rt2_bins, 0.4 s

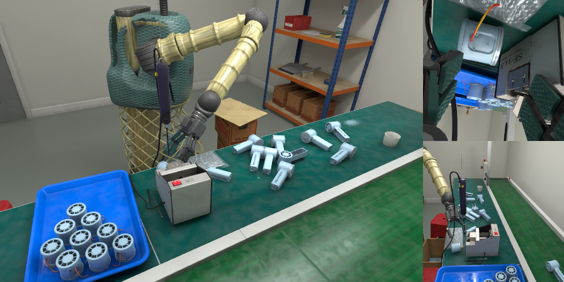R 372 -663 100, -34 -67 -66, 85 -52 9, 73. Camera 721 -1447 672, -22 82 -52, 96 28 2

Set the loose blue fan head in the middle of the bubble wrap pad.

0 125 129 123 132 130 127 89
